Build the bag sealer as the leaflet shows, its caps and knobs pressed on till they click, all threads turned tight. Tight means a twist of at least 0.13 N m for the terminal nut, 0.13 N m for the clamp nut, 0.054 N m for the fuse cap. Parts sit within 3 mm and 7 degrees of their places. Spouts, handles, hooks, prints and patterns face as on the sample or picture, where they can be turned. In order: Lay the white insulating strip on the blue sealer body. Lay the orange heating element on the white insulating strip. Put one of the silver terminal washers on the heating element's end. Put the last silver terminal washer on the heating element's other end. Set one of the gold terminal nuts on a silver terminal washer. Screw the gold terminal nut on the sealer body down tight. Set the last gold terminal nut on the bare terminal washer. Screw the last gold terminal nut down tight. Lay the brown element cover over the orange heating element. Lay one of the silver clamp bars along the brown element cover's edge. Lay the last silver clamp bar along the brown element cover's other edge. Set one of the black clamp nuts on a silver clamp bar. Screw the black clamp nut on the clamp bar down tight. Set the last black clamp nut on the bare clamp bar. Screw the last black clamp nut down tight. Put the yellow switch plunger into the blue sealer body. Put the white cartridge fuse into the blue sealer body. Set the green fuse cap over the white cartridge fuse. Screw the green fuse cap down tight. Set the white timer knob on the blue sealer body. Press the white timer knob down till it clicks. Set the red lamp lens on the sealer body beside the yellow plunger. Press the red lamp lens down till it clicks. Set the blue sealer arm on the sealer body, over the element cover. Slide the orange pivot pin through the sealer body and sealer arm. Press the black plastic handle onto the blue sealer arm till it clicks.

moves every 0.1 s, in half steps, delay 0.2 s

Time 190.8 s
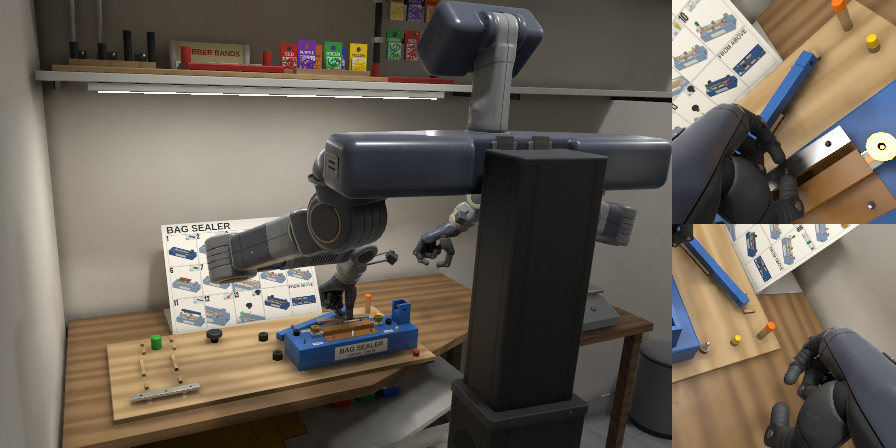C515 R570619604500600500412500547010t517530607i518565608m507544574r490540566l478539560e656571547 L508642566502599489539489409006t519468607i518440608m506455563r490457556l478459551e451584505

L500504498
L500502498
hold
hold
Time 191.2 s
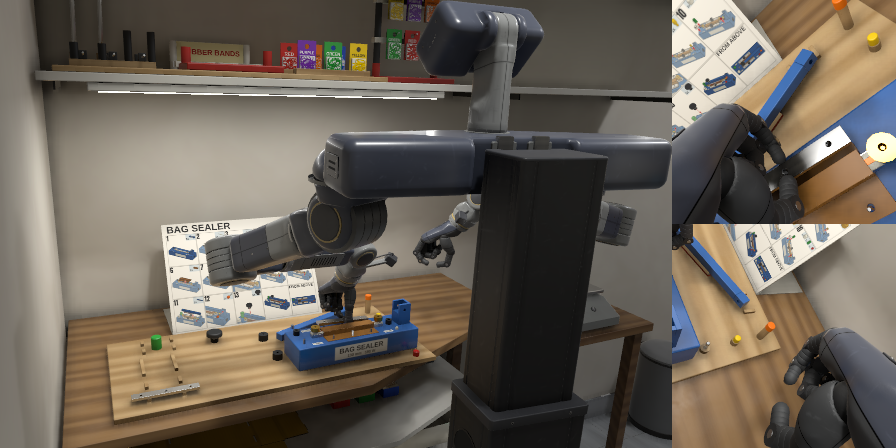C515 R570619604500600500412500547010t517530607i518565608m507544574r490540566l478539560e656571547 L508644567502599489539489409006t519468607i518440608m506455563r490457556l478459551e451585504

Lt500496498i501504499
Lt499500500i500501500
Lt500502500i500498500
Lt500503500i499497499
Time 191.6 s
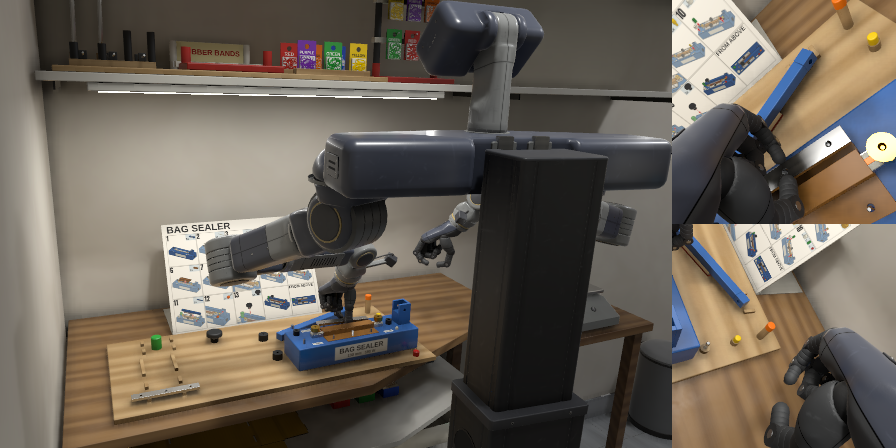C515 R570619604500600500412500547010t517530607i518565608m507544574r490540566l478539560e656571547 L508644567502599489539489409006t519468607i518440608m506455563r490457556l478459551e451585504

Lt500505500i499494500m500500501r500501501l500500501
Lt499503500m500501505r500502504l500501504
Lm500502507r500501503l500501503
Lm500502508r500501506l501502505
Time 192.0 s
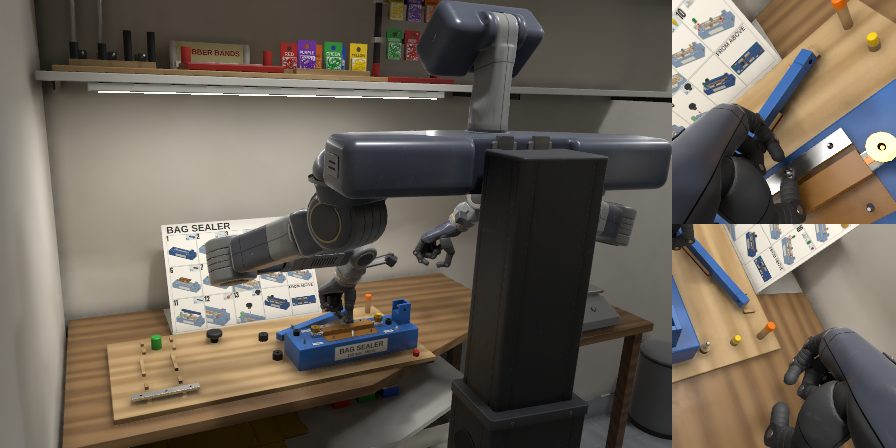C515 R570619604500600500412500547010t517530607i518565608m507544574r490540566l478539560e656571547 L508644567502599489539489409012t519472607i518435608m506455563r490458556l478459551e451585504

Lm500500506r500501505l500500503
Lm500500504r500500504l500500503
Lr500500502l500500502
Lr500500502
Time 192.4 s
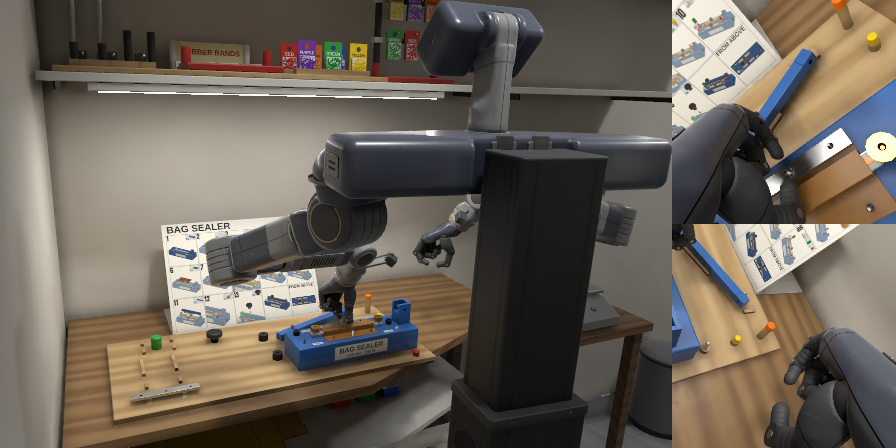C515 R570619604500600500412500547010t517530607i518565608m507544574r490540566l478539560e656571547 L508644567502599489539489409013t518473607i517434608m506457572r490459563l478460557e451585504

Lm500500501l501500501
Ll501500501
Lr500501501
L500494498
L500484498l500501501
L500472498
L500460498e496476512
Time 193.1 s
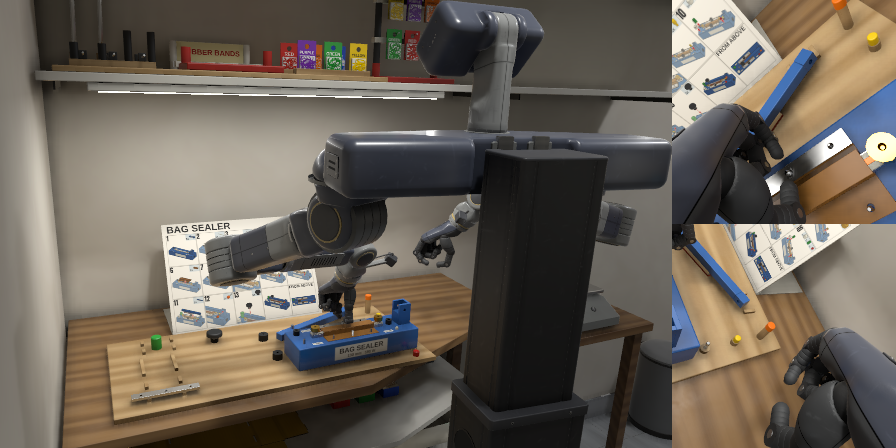C515 R570619604500600500412500547010t517530607i518565608m507544574r490540566l478539560e656571547 L508643567502599489539489409013t518473607i517434608m506457574r490460566l479460559e451585504

L500454498
L500458498
L500472496
L500486498
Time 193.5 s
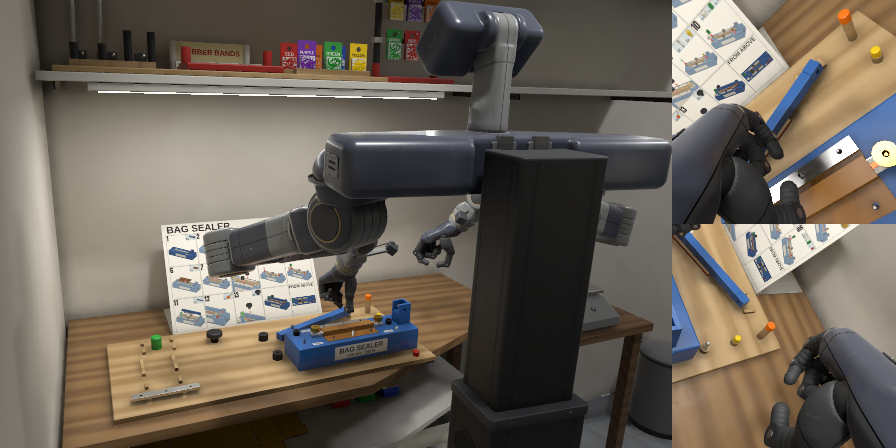C515 R570619604500600500412500547010t517530607i518565608m507544574r490540566l478539560e656571547 L508635567502599490539490409013t518473607i517434608m506457574r490460566l479461560e450581506

L498496498
hold
hold
R502498498
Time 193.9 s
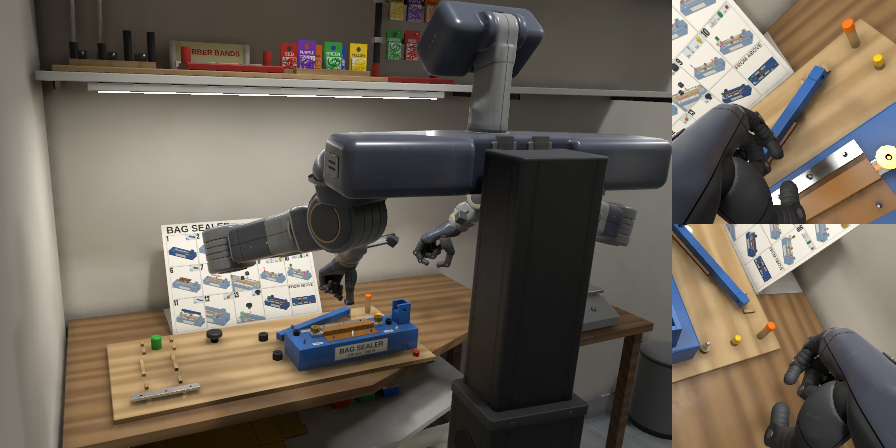C515 R570619604500600500412500547010t517530607i518565608m507544574r490540566l478539560e656571547 L508632567502599489539490409013t518473607i517434608m506457574r490460566l479461560e450580506

R508498496 B500500503
R514500497500502500500 B500500506
R518500497500504500500 B500500510
R524498495500506500500 B500500512
R530498495500506500500 B500500515
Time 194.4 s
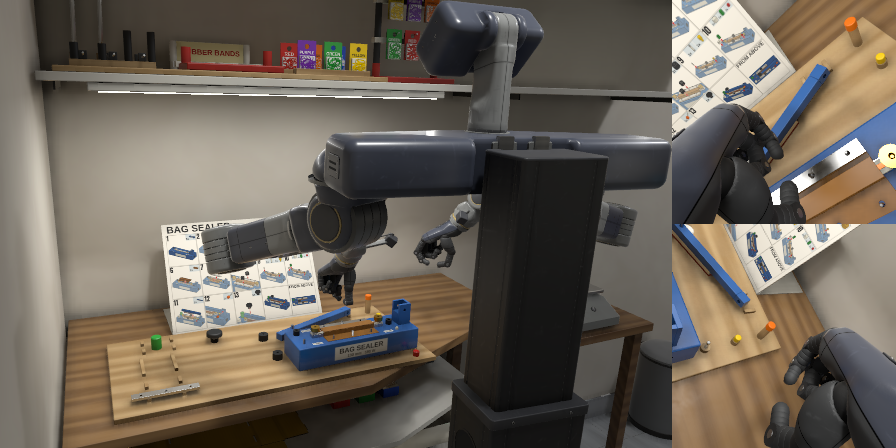C515 R570619604500600500412500547010t517530607i518565608m507544574r490540566l478539560e656572547 L507632566502599489540489409013t518473607i517434608m506457574r490460566l479461560e450580505

R534498495500508500500 B500500517
R536498493500508500500 B500500519
R540500494500508498500e523496477 B500500520
R544500496500508498500e523494477 B500500521
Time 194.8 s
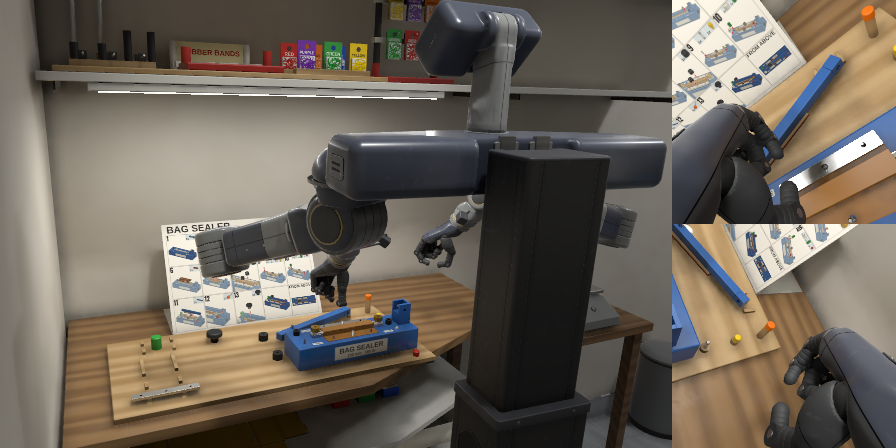C515 R570619604499600500412499548010t517530607i518565608m507544574r490540566l478539560e656572547 L502632563502599489544489411013t518473607i517434608m506457574r490460566l479461560e448580500

R544498496500508500500e525496473 B500500522
R542498494500508500500e523500473 B500500522
R540498494500508500500 B500500521
R540498494500508500500 B500500520
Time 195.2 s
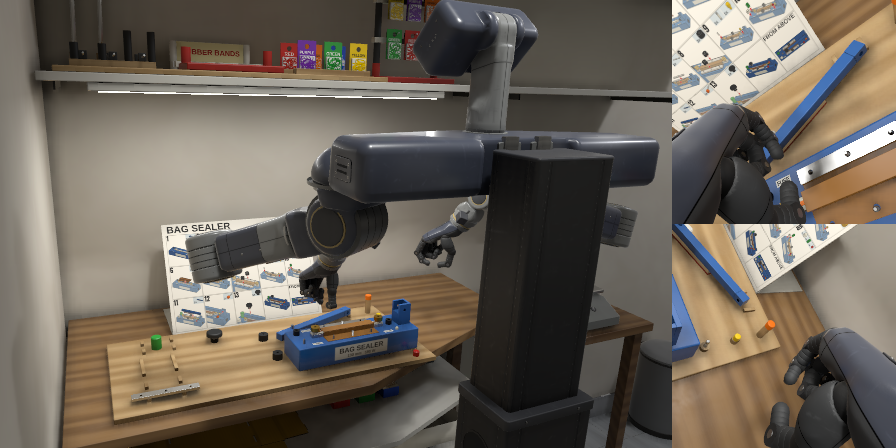C515 R570619604500600500412500547010t517530607i518565608m507544574r490540566l478539560e656572547 L496632559503599490550489414013t518473607i517434608m506457574r490460566l479461560e445580493

R538498495500508500500 B500500519
R532500495500506500500 B500500517
R528500495500506500500 B500500514
R522498495 B500500511
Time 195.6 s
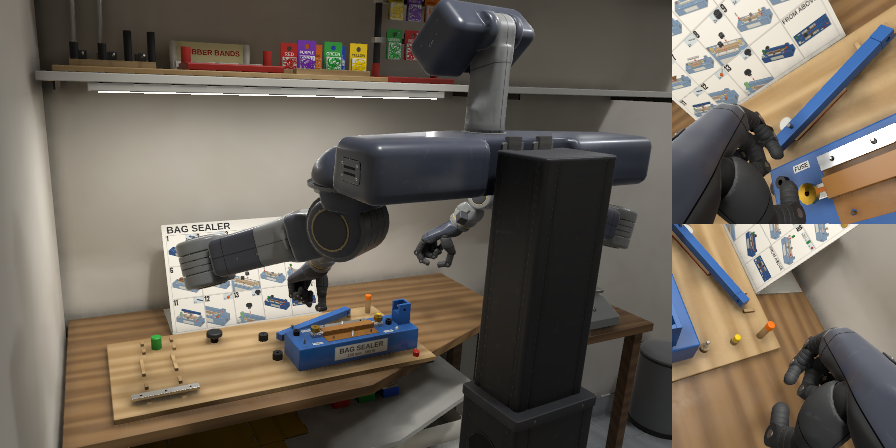C515 R570619604499600500412499547010t517530607i518565608m507544574r490540566l478539560e656573547 L490632555504599490555489417013t518473607i517434608m506457574r490460566l479461560e443580485

R516498497500504500500 B500500509
R510498498 B500500506
hold
R502500496
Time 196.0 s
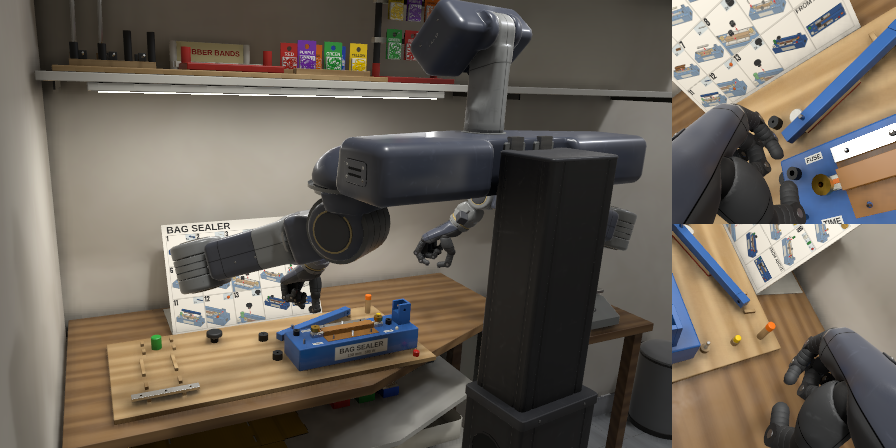C515 R570619604499600500412499547010t517530607i518565608m507544574r490540566l478539560e655573546 L486632552504599490558489419013t518473607i517434608m506457574r490460566l479461560e442580481

hold
R500498498
hold
hold
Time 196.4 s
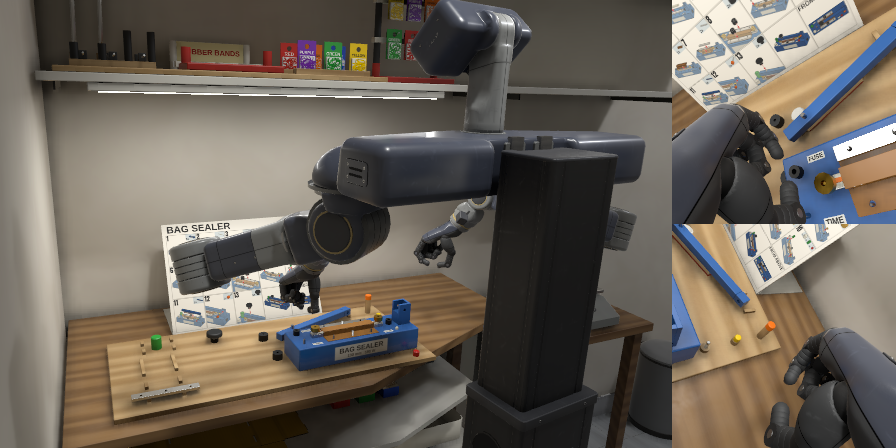C515 R570619604499600500412499547010t517530607i518565608m507544574r490540566l478539560e655574546 L486632552504599490559489420013t518473607i517434608m506457574r490460566l479461560e442580480

L479504483502502500500
L455512468504504502500
L436518454506506502500e471498413
L420520445506506502500e472492395
L414520441506508504500e478488385
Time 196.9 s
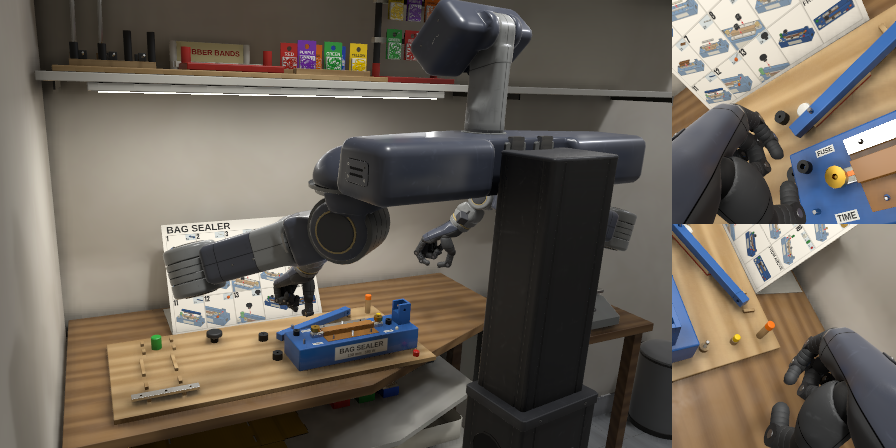C515 R570619605499600500412499547010t517530607i518565608m507544574r490540566l478539560e655574546 L481633549503600491558491419013t518473607i517434608m506457574r490460566l479461560e440580474

L414522441506508504500e488486383
L414524441508508502500e500482386
L414524441508508502500e508478392
L414524441506506504500e512474402
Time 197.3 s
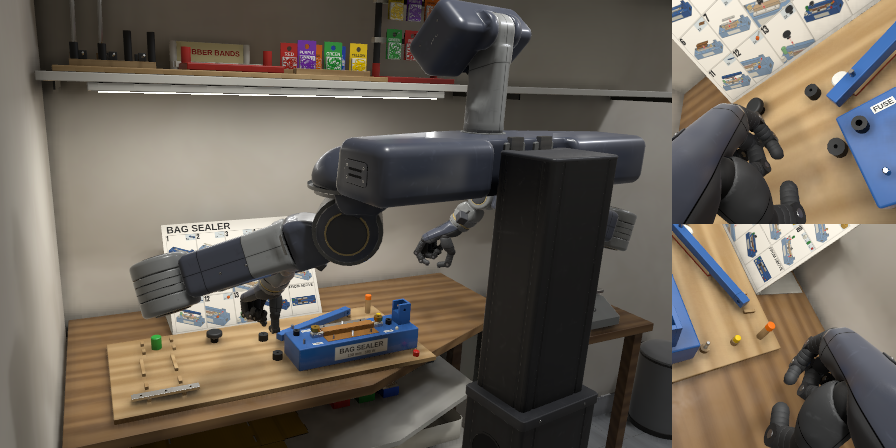C515 R570619604499600500412499547010t517530607i518565608m507544574r490540566l478539560e655574546 L463638537500600496553496415013t518473607i517434608m506457574r490460566l479461560e435578449

L414524441506506502500e515468415
L414524443508508502500e517464427
L416524443508508502500e514460442
L420524445508508502500e507454464
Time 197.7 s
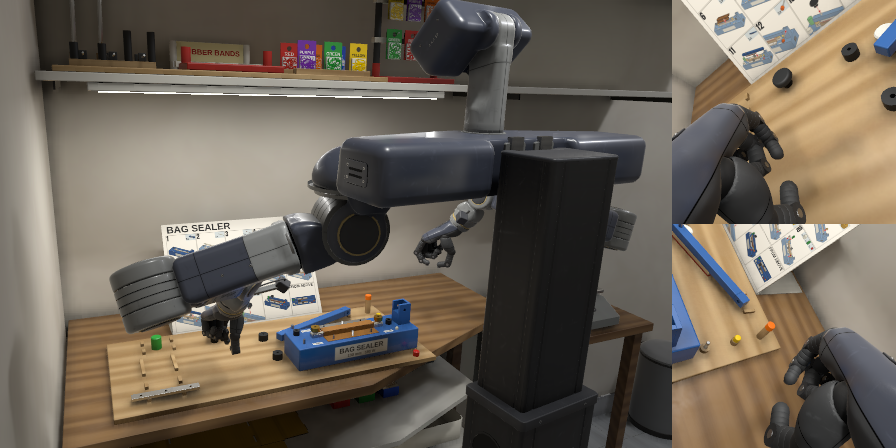C515 R570619604499600500412499547010t517530607i518565608m507544574r490540566l478539560e655574546 L443644524498600501548502412013t518473607i517434608m506457574r490460566l479461560e438572426

L426524449506506502500
L438522458506506502500
L449518466506504502500
L465514477504504502500
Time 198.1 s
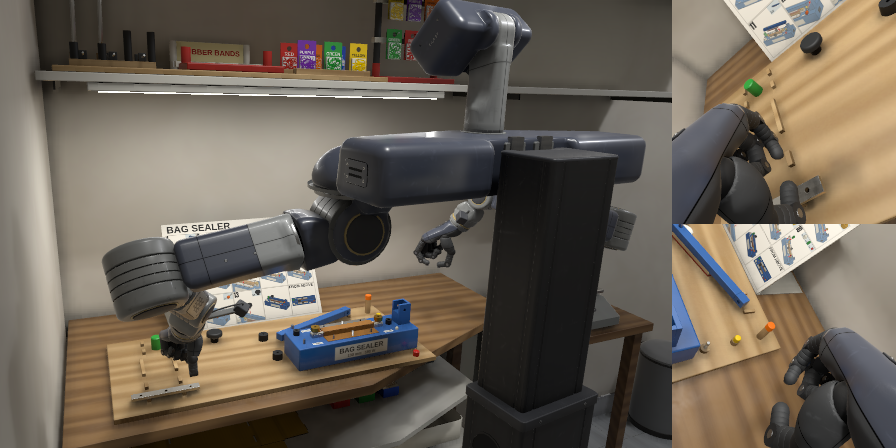C515 R570619604499600500412499547010t517530607i518565608m507544574r490540566l478539560e655574546 L425650512497600506543507410013t518473607i517434608m506457574r490460566l479461560e440562417

L479510485
L490506492
hold
hold
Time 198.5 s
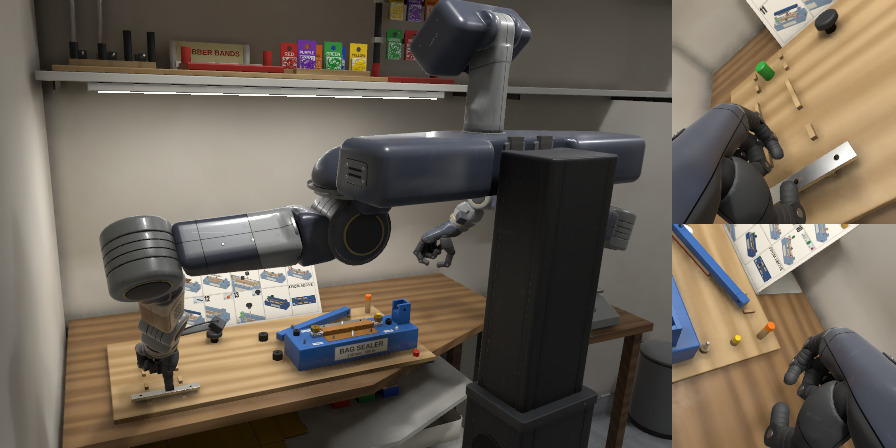C515 R570619604499600500412499547010t517530607i518565608m507544574r490540566l478539560e655574546 L416653507496599509540510409013t518473607i517434608m506457574r490460566l479461560e439556418

hold
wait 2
L504498500
hold
hold
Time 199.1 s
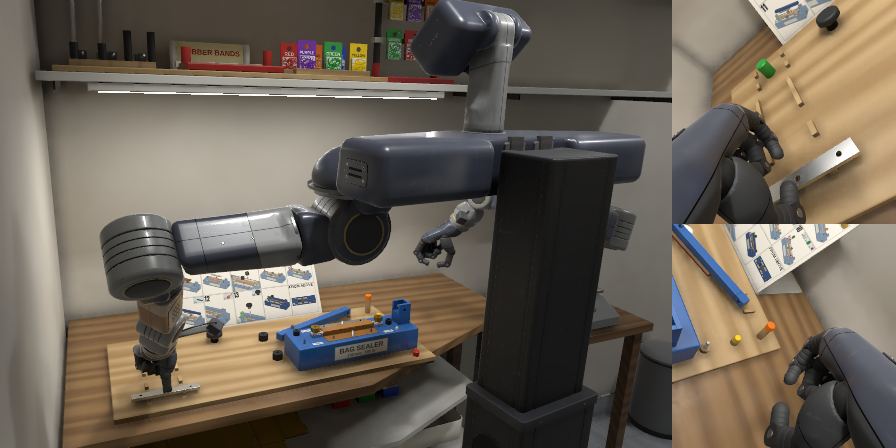C515 R570619604499600500412499547010t517530607i518565608m507544574r490540566l479539560e655574546 L416654507496599509540510409013t518473607i517434608m506457574r490460566l479461560e439556418

hold
L502516498496494510500
L500528498493490518500
L498524496495492514500
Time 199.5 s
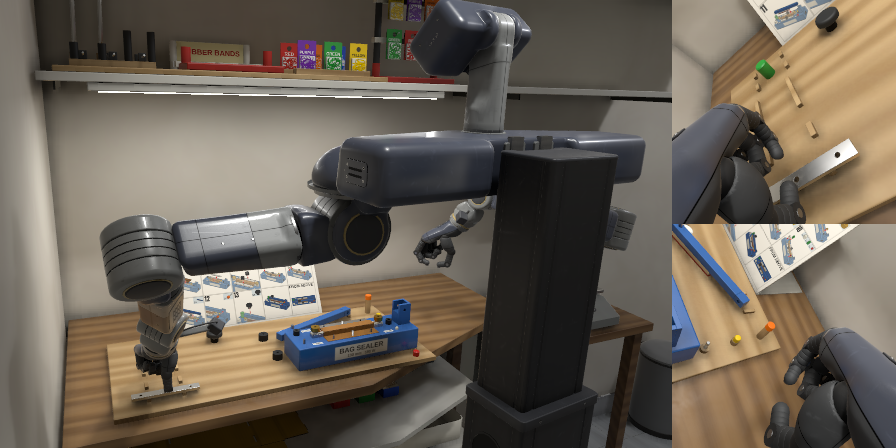C515 R570619604499600500412499547010t517530607i518565608m507544574r490540566l478539560e655574546 L416654507494599508540510409013t518473607i517434608m506457574r490460566l479461560e439557418

L500518498
L500512500
hold
L502498498
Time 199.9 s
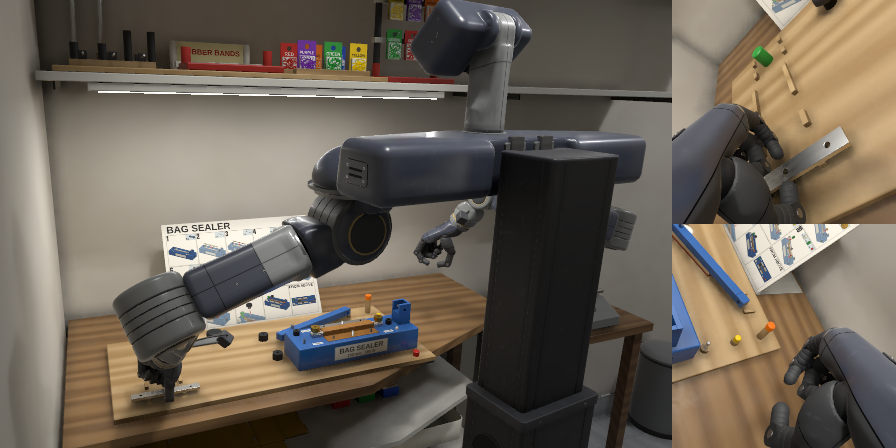C515 R570619604499600500412499547010t517530607i518565608m507544574r490540566l478539560e655573546 L416659506487599505544511411013t518473607i517434608m506457574r490460566l479461560e445574412

hold
Lt500495500i501504500
Li501505500
Li501505500
